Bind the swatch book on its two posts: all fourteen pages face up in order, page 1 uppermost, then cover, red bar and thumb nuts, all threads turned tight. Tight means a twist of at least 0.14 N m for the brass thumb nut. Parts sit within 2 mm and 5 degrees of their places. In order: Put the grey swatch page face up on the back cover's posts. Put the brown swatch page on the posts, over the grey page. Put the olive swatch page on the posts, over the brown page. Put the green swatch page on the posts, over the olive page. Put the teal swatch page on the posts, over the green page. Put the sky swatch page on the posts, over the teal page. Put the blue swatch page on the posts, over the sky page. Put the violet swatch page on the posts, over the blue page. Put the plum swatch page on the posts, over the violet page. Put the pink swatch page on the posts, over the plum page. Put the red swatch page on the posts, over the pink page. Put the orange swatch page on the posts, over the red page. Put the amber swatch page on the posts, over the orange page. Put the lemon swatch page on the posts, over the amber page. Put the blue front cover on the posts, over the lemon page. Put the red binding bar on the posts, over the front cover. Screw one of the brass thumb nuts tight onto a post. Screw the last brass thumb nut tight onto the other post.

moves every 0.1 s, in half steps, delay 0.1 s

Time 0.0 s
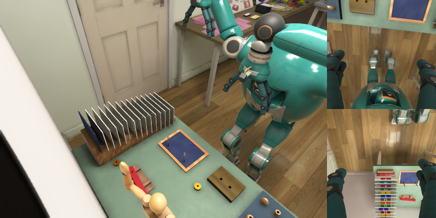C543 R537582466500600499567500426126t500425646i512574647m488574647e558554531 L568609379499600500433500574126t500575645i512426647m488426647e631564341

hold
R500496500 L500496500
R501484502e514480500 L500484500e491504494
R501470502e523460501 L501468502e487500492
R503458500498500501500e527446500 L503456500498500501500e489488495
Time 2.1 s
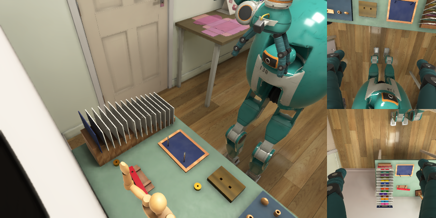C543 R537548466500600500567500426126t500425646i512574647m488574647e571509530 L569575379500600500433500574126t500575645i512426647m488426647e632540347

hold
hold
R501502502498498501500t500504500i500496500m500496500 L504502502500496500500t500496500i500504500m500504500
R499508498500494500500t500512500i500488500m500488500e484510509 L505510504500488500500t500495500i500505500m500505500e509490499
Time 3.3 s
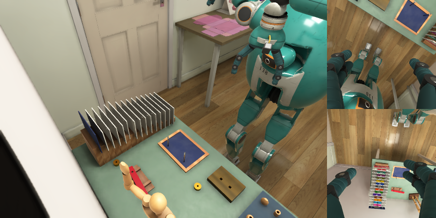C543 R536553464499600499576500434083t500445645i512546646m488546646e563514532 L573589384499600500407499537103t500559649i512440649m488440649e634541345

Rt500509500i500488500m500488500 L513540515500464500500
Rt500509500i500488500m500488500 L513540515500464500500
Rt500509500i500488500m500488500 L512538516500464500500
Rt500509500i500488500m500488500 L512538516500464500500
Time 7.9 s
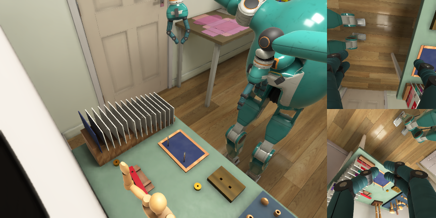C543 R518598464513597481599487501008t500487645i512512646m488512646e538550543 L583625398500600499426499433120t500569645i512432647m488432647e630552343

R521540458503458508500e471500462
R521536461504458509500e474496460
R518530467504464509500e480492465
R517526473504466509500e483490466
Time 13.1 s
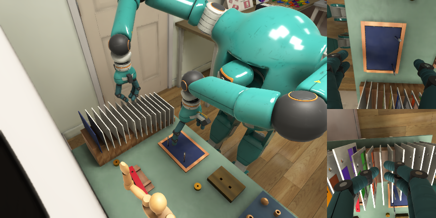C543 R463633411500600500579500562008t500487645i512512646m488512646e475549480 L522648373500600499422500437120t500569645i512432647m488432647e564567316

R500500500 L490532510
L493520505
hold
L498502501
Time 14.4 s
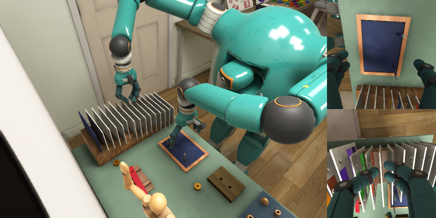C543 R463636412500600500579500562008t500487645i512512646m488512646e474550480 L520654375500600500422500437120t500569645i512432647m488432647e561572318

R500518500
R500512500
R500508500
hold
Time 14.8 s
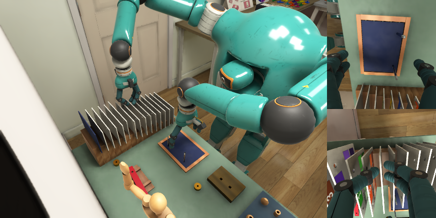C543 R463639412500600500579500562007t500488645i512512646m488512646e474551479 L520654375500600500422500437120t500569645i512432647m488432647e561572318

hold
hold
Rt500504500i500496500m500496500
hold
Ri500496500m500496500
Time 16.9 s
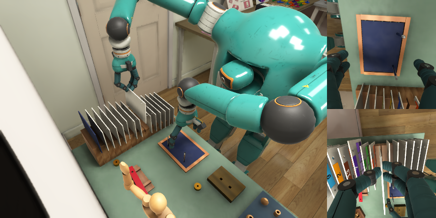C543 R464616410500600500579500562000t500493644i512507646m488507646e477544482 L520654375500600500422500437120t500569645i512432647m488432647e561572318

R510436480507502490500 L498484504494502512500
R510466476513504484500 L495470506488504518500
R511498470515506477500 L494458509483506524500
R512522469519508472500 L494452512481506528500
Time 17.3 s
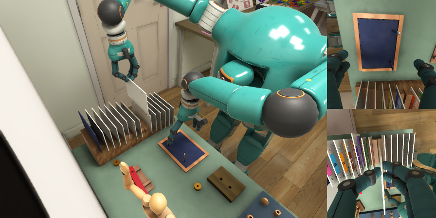C543 R467604405509599506580489559000t500493644i512507646m488507646e477539476 L519649376490599494421488439120t500569645i512432647m488432647e561568319

R511528467521508471500 L492452513479506529500
R511528467521508471500 L491450511479506529500e486450529
R511528467519508472500 L491450511479506529500e486452532
R512530469519506472500 L490452510479506529500e487458534
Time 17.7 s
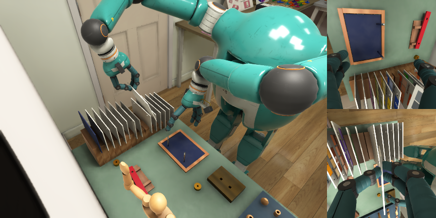C543 R470611397535591521577459550000t500493644i512507646m488507646e474546455 L517637379465591478425458448120t500569645i512432647m488432647e558555326

R512528469521506471500 L489454508479506529500
R517528466519508472500 L481464501479506529500
R527526461515506477500 L471476494479506529500
R539522455510504483500 L461486486481506528500
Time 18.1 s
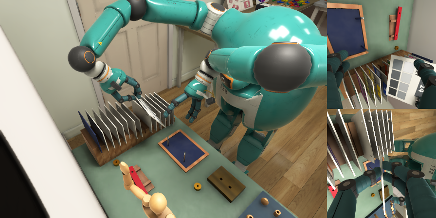C543 R475616390554579530568438539000t500493644i512507646m488507646e474556438 L512628379444576467435435459120t500569645i512432647m488432647e555549333

R553516450506502491500e515516448 L457494481481506528500
R554512455502502496500 L460498482485504523500
R542506465 L472500488490504517500
R523504481500500500500 L485500493494502509500
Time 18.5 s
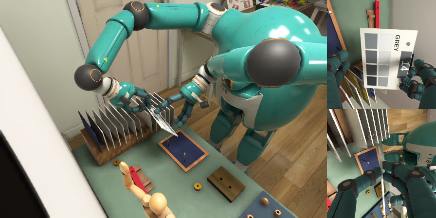C543 R484619381558575532566434537000t500493644i512507646m488507646e476559431 L504627376432563462446422469120t500569645i512432647m488432647e554550336

R508500494 L495500496
hold
hold
hold
hold
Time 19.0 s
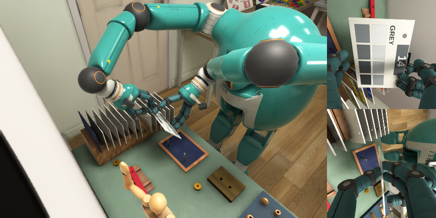C543 R486619380558575532566434537000t500493644i512507646m488507646e477559429 L503627375430560461447420471120t500569645i512432647m488432647e553551336

L492510496502500499500t500494500i500505500m500505500
L486518490503498498500e499508496
L489514491e499504498
Lt500497500i500504500m500504500
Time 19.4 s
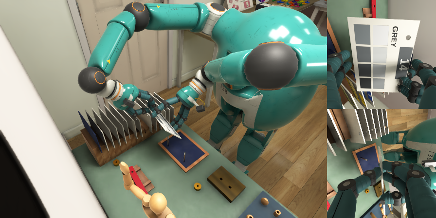C543 R486619380558575532565434537000t500493644i512507646m488507646e477559429 L501630374431561461447421469110t500564645i512437647m488437647e553552336

Li500504500m500504500
Lt500498500i500504500m500504500
Lt500498500i500504500m500504500
Lt500497500i500505500m500505500
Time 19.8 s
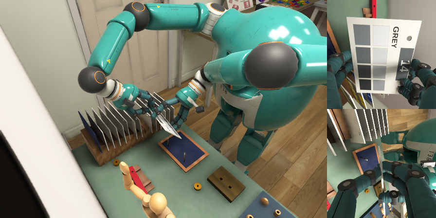C543 R486619380558575532566434537000t500493644i512507646m488507646e477559429 L501630373431561461447421469104t500562645i512441647m488441647e553552336

Lt500501500i500501500m500501500
Lt500497501i500502501m500502501
Lt500495502i500503501m500503501
Lt500493501i500504500m500504500
Rt500518490i500486493m500485493 Li500505500m500505500
Rt500506497i500495498m500495498 Lt500495500
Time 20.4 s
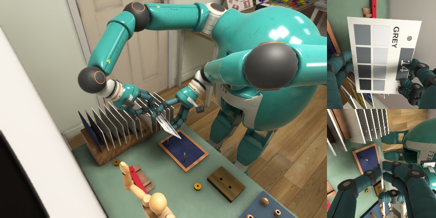C543 R486619380558575532566434537000t500493644i512507646m488507646e477559429 L501630373431561461447421469102t500561646i512442647m488442647e553552336

Rt500499500i500501500m500501500
Rt500498500i500502500m500502500
R499500498t500498500i500502500m500502500 L500500500
R494494499 L502502499
R486486500 L506506498502500499500
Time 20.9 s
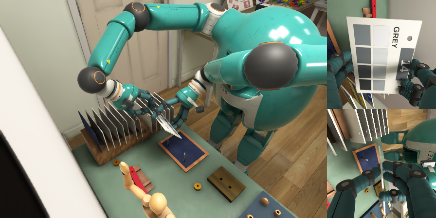C543 R486619380558575532565434537002t500490645i512510646m488510646e477559429 L501630373431561461447421469101t500561645i512442646m488442646e553552336

R468480503496500505500 L513512498505498494500
R454480508493498510500t500499500i500501500 L520518498510498486500
R444488518487496519500t500498500m500501500 L522522499514496478500
R439498524483494527500t500498501i500502501 L523522501517494473500
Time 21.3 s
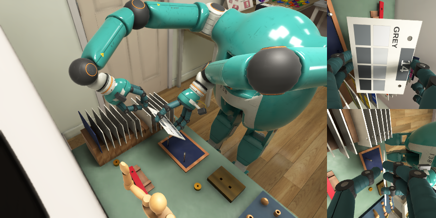C543 R477615381551581528570441541004t500489645i512510646m488510646e476556432 L505634373438570465440429463101t500561645i512442646m488442646e555553332

R435504529479492529500t500498501m500502501 L522522504521494471500e516502474
R433506530479492529500 L523524505522494469500
R435506529479492529500m500501500 L522524504521494468500
R436508531480492531500 L524526503521494468500
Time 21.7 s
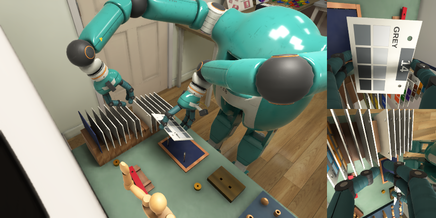C543 R462617388530594517578465552007t500488645i512512647m488512647e474550445 L510639374458587475428451451101t500561645i512442646m488442646e558555326

R436506531480492531500 L523524501521494471500
R438506530479494529500e498480563 L522524504521494471500
R443512526480494527500 L522524504521494471500
R452520522485494523500 L522526504520494469500
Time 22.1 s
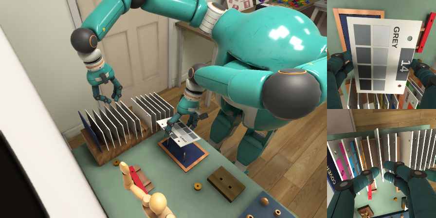C543 R448619394508600503580492560007t500488645i512512647m488512646e473547458 L516645375480597488422477441101t500561645i512442646m488442646e560560321

R470532514490496514500 L520526503519494472500
R487540506495498506500 L517530500517494476500e505528489
R497534502t500499500 L512536499511496485500e502526496
R498522501 L507540500506498491500
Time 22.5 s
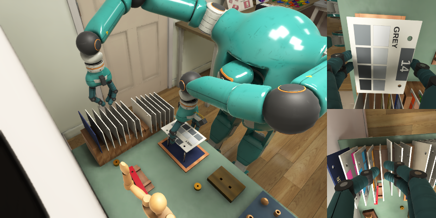C543 R443626396501600499579500561007t500487645i512512647m488512646e472549462 L520652375498600499423498437101t500561645i512442646m488442646e561567319

R500510500 L503532500
L500522500
L498510501
hold
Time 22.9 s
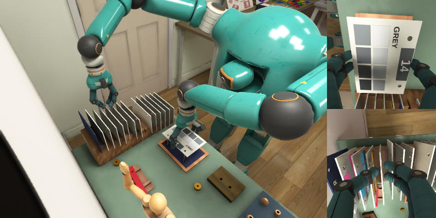C543 R443627396501600499579500561008t500487645i512512647m488512646e472550462 L520657376500600500423500437101t500561645i512442646m488442646e560570320

R500500500
L502500499
R500502500
R500508500 L500502500
R500516500501500502500 L500506500501500502500
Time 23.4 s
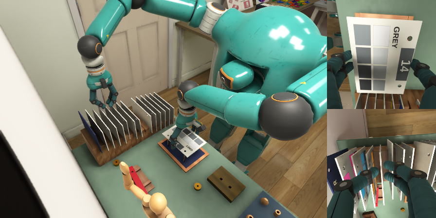C543 R443628396501600499579500561008t500487645i512512647m488512646e472550462 L520657375500600500423500437101t500561645i512442646m488442646e560570320

R500520500 L500510500
R500520500 L500512500
R500518500 L500512500
R500512500 L500512500
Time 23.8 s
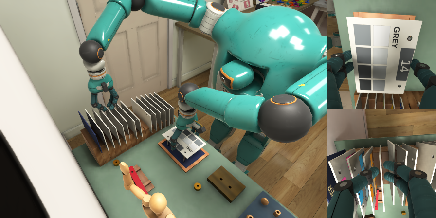C543 R443632396500600500579500561008t500487645i512512647m488512646e472551461 L521660376499600500423500437101t500561645i512442646m488442646e561572319

R500506500 L500510500
R500504500 L500506500
L499504498
hold
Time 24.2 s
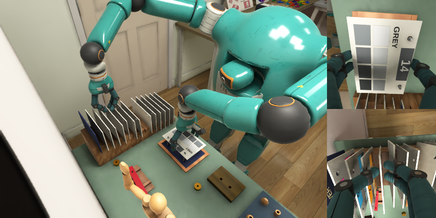C543 R443633396500600499579500561007t500488645i512512647m488512646e472552461 L521662375499600500423500437101t500561645i512442646m488442646e560573320

hold
Rt500498501
Rt500503501i500495500m500497501
Rt500504501m500496501
Rt500505500i500494500m500495500 L498504501
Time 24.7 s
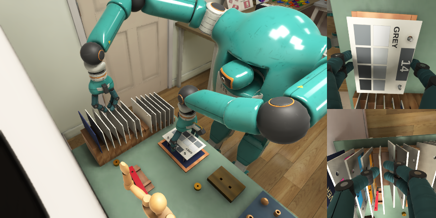C543 R443633396500600499579500561003t500490646i512509647m488510647e472552461 L520662375499600500423500437101t500561645i512442646m488442646e560573320

Rt500505500i500495500m500494500 L498514501
Rt500510495i500492496m500493496 L500526500
Rt500519489i500485492m500486493 L500536500
Rt500526482i500479487m500480488 L500540500
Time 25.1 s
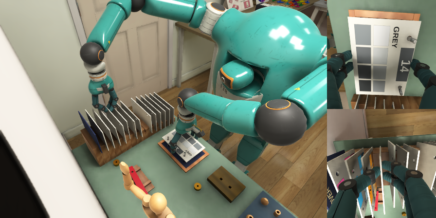C543 R443633396500600500579500561000t500492646i512507647m488508647e472552461 L520666375499600500423500437101t500561645i512442646m488442646e560575320

Rt500525484i500480489 L500532500
Rt500525485i500479489m500480490 L500520500
L500510500
hold
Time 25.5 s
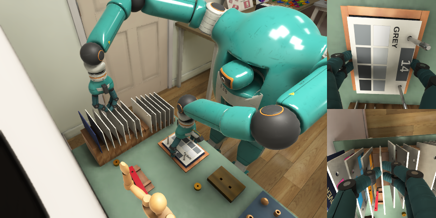C543 R443633396500600500579500561000t500493645i512506646m488507646e472552461 L520672375499600500423500437101t500561645i512442646m488442646e560580321

hold
R500492500 Lt500498500i500502500m500502500
R500482500 Lt500499500i500500501m500500501
R504462495 L500500500t500501500i500498500m500498500
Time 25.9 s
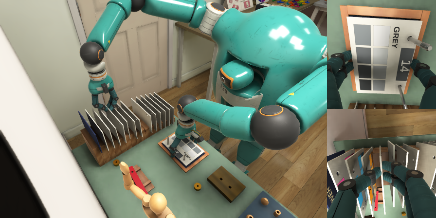C543 R443632396500600500579500561000t500493645i512506646m488507646e472552461 L520672375499600500423499437102t500561645i512442646m488442646e560580321

R506442488 L500496500t500503500i500497500m500497500
R515422480 L500486500500502500500t500504500i500496500m500496500
R524412471 L500472500498502504500t500508500i500492500m500492500
R530410466502500499500 L498456504494502509500t500506500i500492500m500492500
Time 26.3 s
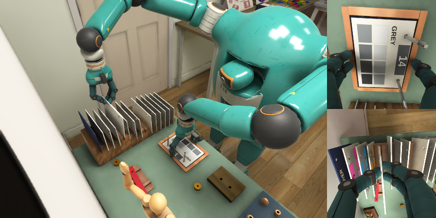C543 R447616392500600499579500561000t500493645i512506646m488507646e474545460 L520669376498600500422498437112t500566645i512437647m488437647e560578321

R533418467502502496500 L495444506489502515500i500495500m500495500
R541448471507504490500e512476462 L494438509483504522500
R547480476513504481500e509490454 L494436509480506527500
R553508482519506474500 L493436510481506528500t500499500e489440523
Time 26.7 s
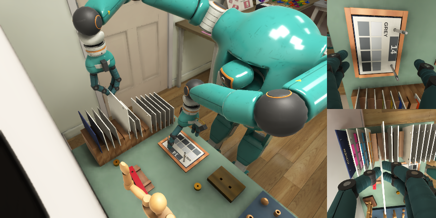C543 R456604385508600504580491560000t500493645i512506646m488507646e476540453 L519655377482598489422479441121t500570645i512432647m488432647e558567323

R558528488521508471500 L493436510481506528500
R561534489520508469500 L491434511479506529500
R561536489520508469500 L491436511479506529500
R560534487520508469500 L490440510480506527500
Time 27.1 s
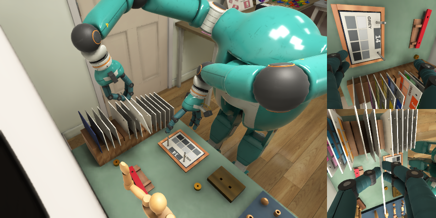C543 R468609383528594517578467553000t500493645i512506646m488507646e476544444 L517643379463590478426457448120t500569645i512432647m488432647e557558327

R561534486521508468500 L486444505480506527500
R560534487520508469500 L475456496479506529500e492466533
R555532491517506473500 L465468488479506529500
R541524493514506478500 L458476483480506527500
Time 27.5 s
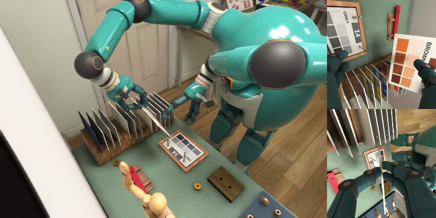C543 R482617380552580529569440540000t500493645i512506646m488507646e477555432 L511630378441573466438432461120t500569645i512432647m488432647e554549335

R527516496510504486500 L457482481483506524500
R512506499 L467488484488504518500
L480494490492502513500
L492498496
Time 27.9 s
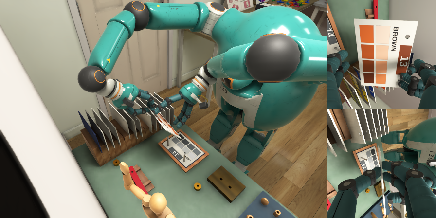C543 R486619380558576531566434536000t500493645i512506646m488507646e477559430 L503627375431562462446421470120t500569645i512432647m488432647e553549337

R499500498
hold
hold
L489510495500498500500t500496500i500504500m500504500
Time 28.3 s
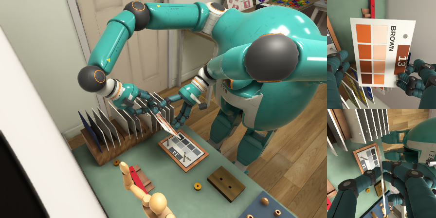C543 R486619380557576531566435537000t500493645i512506646m488507646e477559430 L503627375430560461448420471120t500569645i512432647m488432647e553549338

L481518491t500495500i500505500m500505500
R500500500 L488514494500498500500i500505500m500505500
L496504498t500497500i500505500m500505500
Lt500498500i500505500m500505500
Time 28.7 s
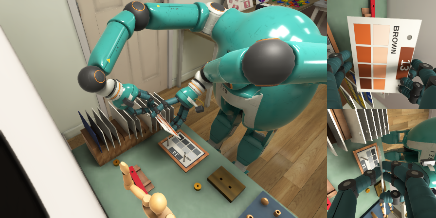C543 R486619380557576531566435537000t500493645i512506646m488507646e477559430 L500630374431560460448420470108t500563645i512439647m488439647e552551338

Lt500498500i500505500m500505500
Lt500497500i500505500m500505500
Lt500497500i500505500m500505500
Lt500501500i500501500m500501500
Lt500497501i500502500m500502500
Lt500494502i500503501m500503501
Lt500492502i500505501m500505501
Rt500519490i500484492m500484493 Lt500493501
Rt500507497i500494498m500495498
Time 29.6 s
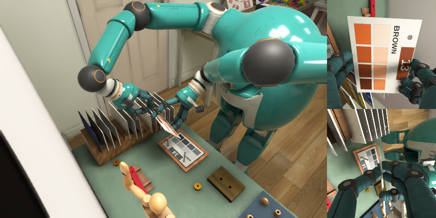C543 R486619380557576531566435537000t500492645i512507647m488508647e477559430 L500630374431560460448420470101t500561646i512442647m488442647e552551338

Rt500499500i500501500m500501500 Li500506500m500506500
Rt500498500i500502500m500502500
Rt500497500i500503500m500503500
R494494499 L502502499
R487488502 L506506498e498498501
R479484512496500505500i500502500m500502500 L515512497505498494500e503498493
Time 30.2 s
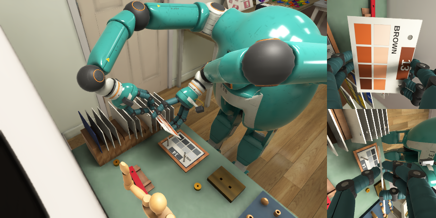C543 R485618380557576531566435537004t500489645i512510647m488510647e477558430 L501630374430560460448420470101t500561646i512443646m488443646e552551338

R475486527493498510500t500499500 L522518499510498486500
R479496547487494519500t500498500 L523520501515496477500
R488514565483494524500 L524524503519496472500
R493522576481494528500 L522522504521494471500
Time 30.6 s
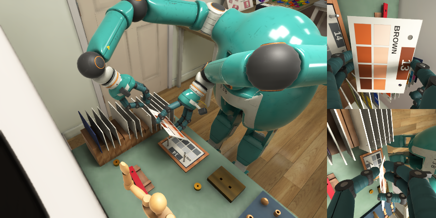C543 R480618389546585525573448544007t500487645i512511647m488512647e474552444 L506635374442574466438433461101t500561646i512443646m488443646e555552333

R494524578480492531500e496462611 L523524505522494469500e515504472
R495524580479492529500e504466610 L524524503521494468500
R497524578479492529500e510478611 L524522503521494468500
R495526580479492529500e514494613 L522524504522494469500
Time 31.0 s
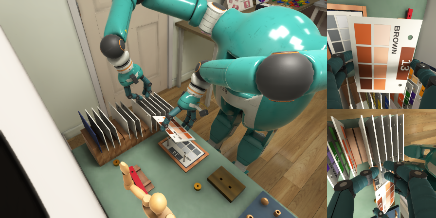C543 R479623406523596513580473554008t500487645i512512647m488512647e474545469 L512641375463590476426456448101t500561646i512443646m488443646e558554327

R497526578481492528500e520502611 L521524502522494469500
R498530570484492526500e522506597 L521524502522494469500
R499532557486494522500 L521524502522494469500
R499542537492496513500 L521528502519496472500
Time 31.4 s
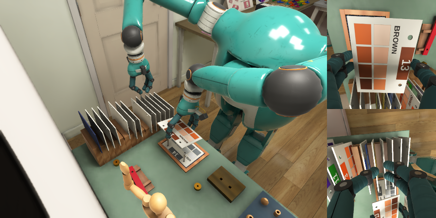C543 R477630421503600501580497560008t500487645i512512647m488512647e479546490 L517647376486599491422484440101t500561646i512443646m488443646e560559322

R499542516496498505500 L518528502517496476500
R499536506 L513538501512496482500
R501522502500500500500 L507542500506498491500
R500510500 L503532500
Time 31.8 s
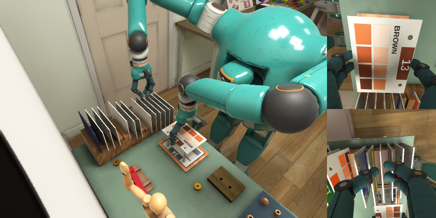C543 R477637423501600499579500561008t500487645i512512647m488512647e479549492 L520653376499600500422499437101t500561646i512443646m488443646e560565320

L500520500
L500510500
L500504500
hold
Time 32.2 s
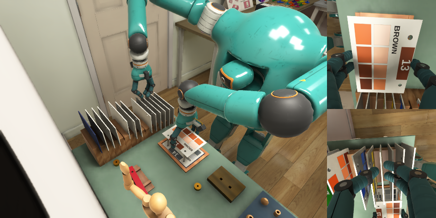C543 R477638423501600499579500561008t500487645i512512647m488512647e479549491 L520657376499600500422500437101t500561646i512443646m488443646e560569320

hold
R500508500 L500502500
R500518500501500502500 L500506500
R501522502 L500510500
R503522500 L500512500
